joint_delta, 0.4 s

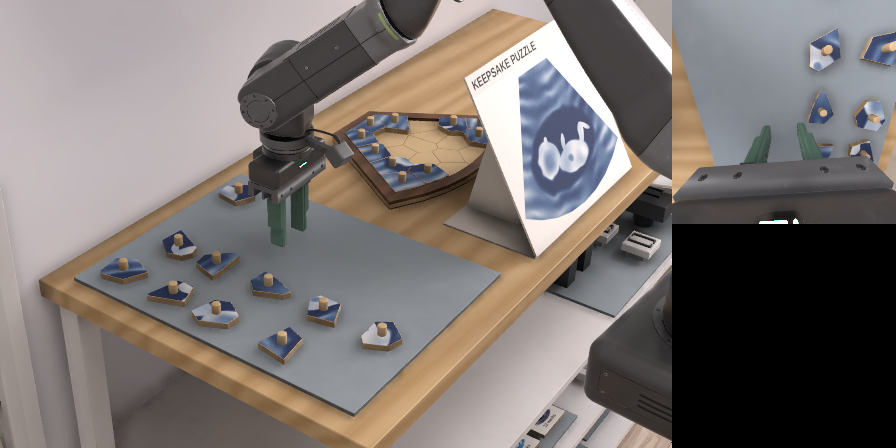R joints -24 53 76 0 51 16, 602 169 64, 0 0 -100, -14 99 0, 37. Torso joints 456. Base. Camera -273 1090 874, 55 -64 -53, -76 -66 1

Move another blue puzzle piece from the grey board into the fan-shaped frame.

R436517494504489561500 B500500500
